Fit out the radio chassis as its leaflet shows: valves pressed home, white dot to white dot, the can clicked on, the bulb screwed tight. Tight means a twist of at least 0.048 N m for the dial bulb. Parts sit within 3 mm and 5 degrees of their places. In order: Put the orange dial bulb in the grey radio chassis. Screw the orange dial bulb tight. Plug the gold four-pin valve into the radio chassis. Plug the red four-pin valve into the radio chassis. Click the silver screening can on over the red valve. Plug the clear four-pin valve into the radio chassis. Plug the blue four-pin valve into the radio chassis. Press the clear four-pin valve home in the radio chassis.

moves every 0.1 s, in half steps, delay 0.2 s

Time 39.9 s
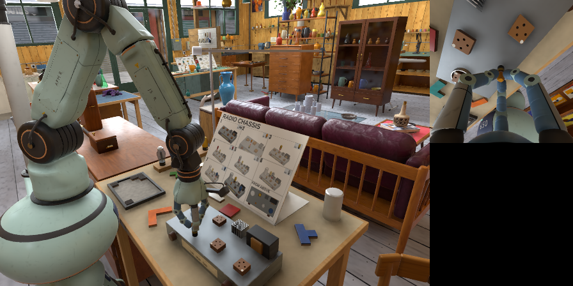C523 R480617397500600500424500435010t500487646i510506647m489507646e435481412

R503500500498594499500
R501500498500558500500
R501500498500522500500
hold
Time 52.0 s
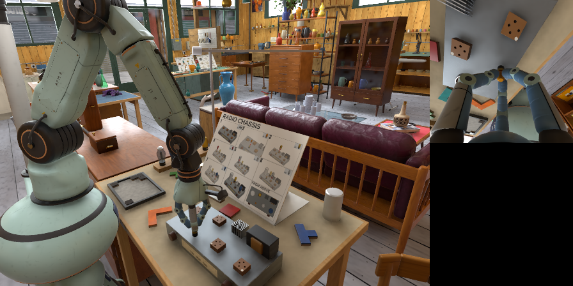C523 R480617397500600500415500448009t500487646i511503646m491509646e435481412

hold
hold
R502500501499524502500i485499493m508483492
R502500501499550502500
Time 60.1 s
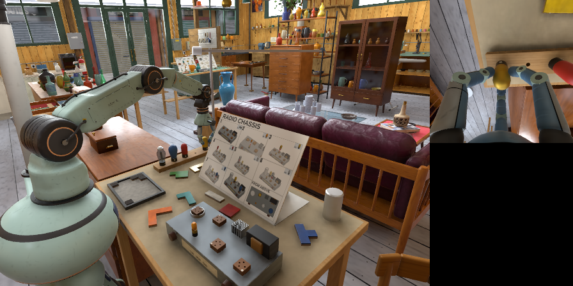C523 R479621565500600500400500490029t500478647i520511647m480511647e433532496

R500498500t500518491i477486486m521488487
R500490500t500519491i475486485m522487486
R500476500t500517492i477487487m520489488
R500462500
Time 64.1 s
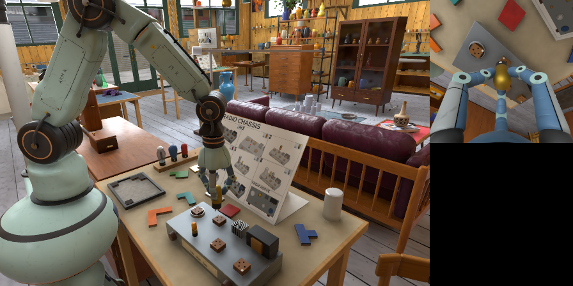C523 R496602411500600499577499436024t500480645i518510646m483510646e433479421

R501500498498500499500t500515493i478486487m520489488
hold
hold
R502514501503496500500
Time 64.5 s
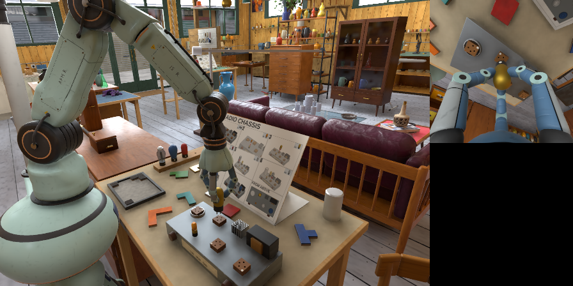C523 R497602409501600498573498432025t500480646i518510646m483510646e434480420

R503526503503492500500
R503526500503494500500
R502520501
R500516500
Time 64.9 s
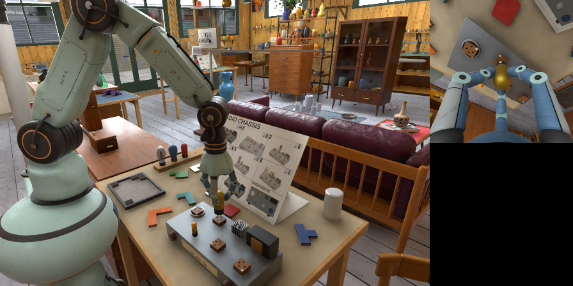C523 R497605410501600500575499434025t500480646i519510646m483510646e435481420

R500514500
R500508500
R500504500t501517492i476486486m522489487
Rt501519490i474484483m524487485
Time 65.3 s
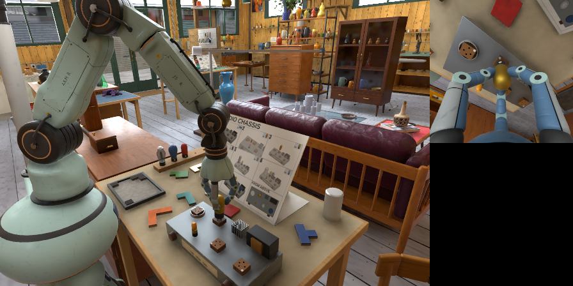C523 R497609410501600500576500434025t500480646i518510646m482510646e438482419

Rt501522489i471483480m527486482
R500504500t501523488i470482479m528485481
R500512500t501522488
R500520500t501522488
R500524500
R500526500
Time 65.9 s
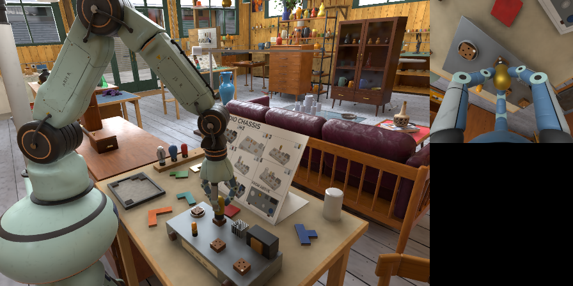C523 R497610410501600500575499434024t500480645i518510646m483510645e438483419

hold
hold
R503504500
R503494500
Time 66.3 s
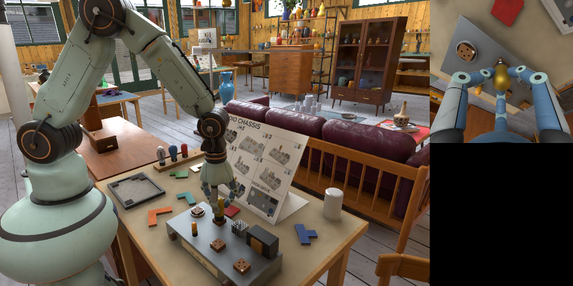C523 R497611410501600500575499434024t500480645i518510646m483509645e439484419

R503492500
hold
hold
Rt500512495i484491492m515492492
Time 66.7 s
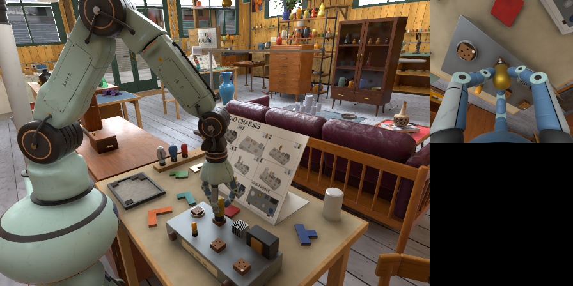C523 R497611410501600500576500434024t500480645i518510646m483509645e439484419

Rt500499500i499500500m501500500
R500496500t500498500i502501500m498501500
Rt500496500i503502500m497502500
Rt500494500i506504500m494504500
Rt500493500i506504500m494505500
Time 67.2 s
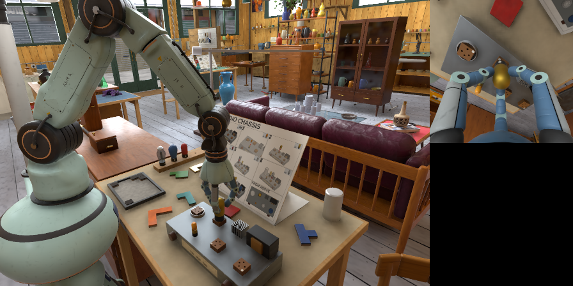C523 R497610410501600500576499434030t500477646i520511647m480510646e439483419

Rt500496500
Rm498502500
R500502500
R500504500
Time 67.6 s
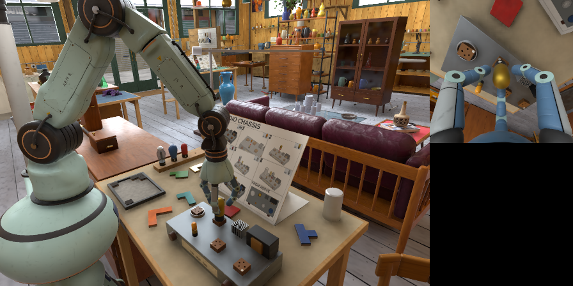C523 R497610410501600500576499434043t500470646i526515647m474515646e439483419

R500496500
R500476500
R499456504500486500500
R495440512500462500500
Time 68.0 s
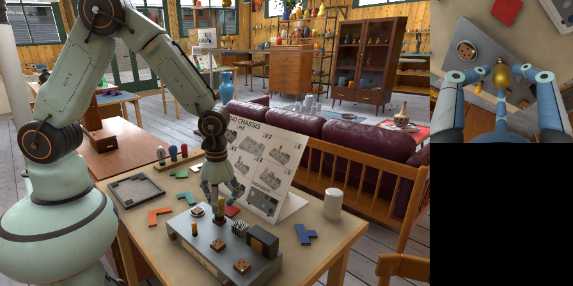C523 R497610410501600500576499434044t500470646i526515647m474515646e439483419

R486448541500436500500
R475476581500414500500
R466498608499402502500
R464504616499400502500
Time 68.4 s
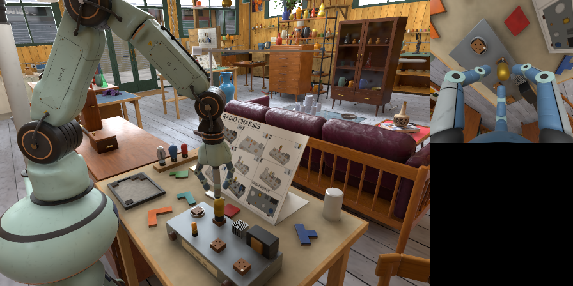C523 R495599416502600500594499465044t500470646i526515647m474515646e431478421

R463506618502400501500
R463506618502400501500
R464506616502400501500
R463508618502400501500
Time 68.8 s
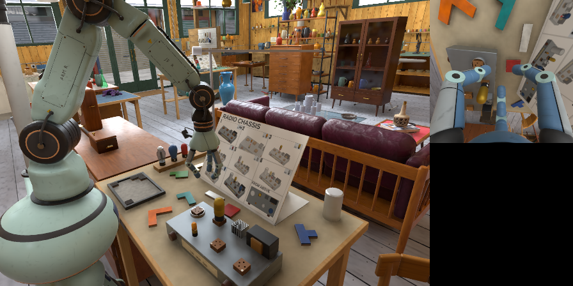C523 R487600442501600500592499539044t500470646i526515647m474515646e426476431

R463508618502400501500
R463506618502400501500
R463506618502400501500
R464506619502400501500
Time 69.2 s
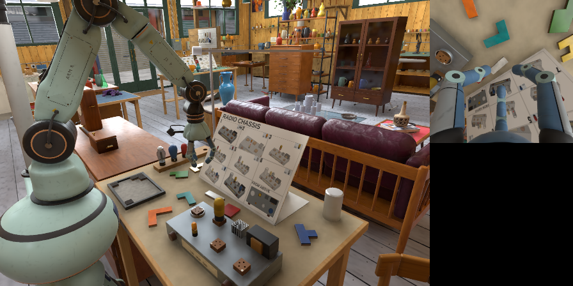C523 R479601468501600499539500592044t500470646i526515647m474515646e423476441

R463508621502398501500
R464508619502400501500
R464506619503400503500
R464506619503400503500
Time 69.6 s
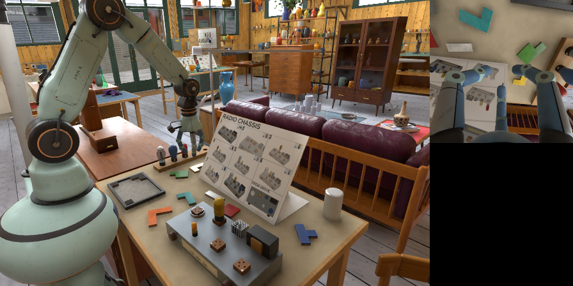C523 R471602494501600499465501594044t500470646i526515647m474515646e422479452

R464508619502398501500
R466508618502400501500
R466506618502402501500
R467506613502404501500
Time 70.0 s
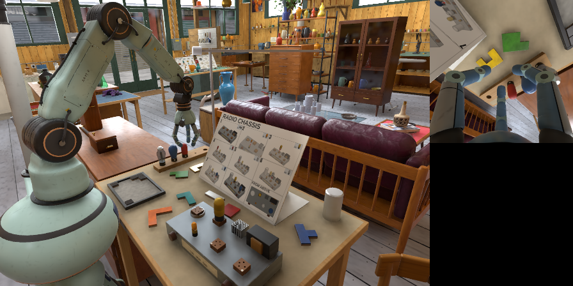C523 R462604520500600499410501544044t500470646i526515647m474515646e421485465

R471506593502420501500
R480504567502444501500
R489502538503468500500
R496500515503488500500
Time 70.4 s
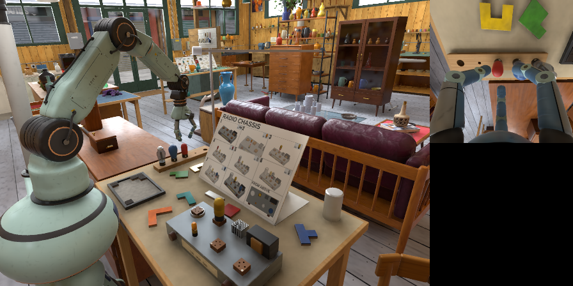C523 R455605542500600499402500481044t500470646i526515647m474515646e419493478

R500500503
hold
hold
hold
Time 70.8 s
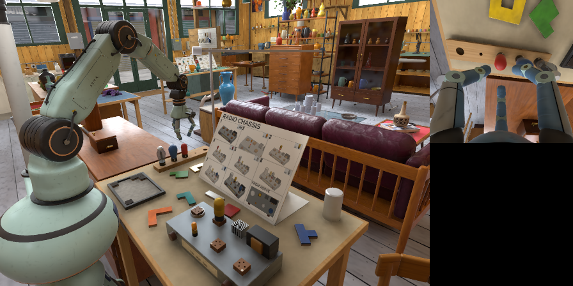C523 R454605545500600500404500471044t500470646i526515647m474515646e419495481

R502518501
R502538501
R502560501
R502566501
R500556500
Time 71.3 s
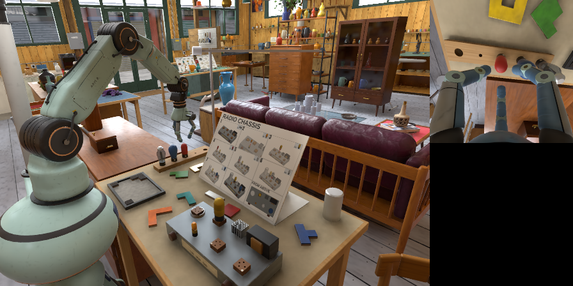C523 R455609545500600500404500472044t500470646i526515647m474515646e420497482

R500534500
R500516500
hold
hold
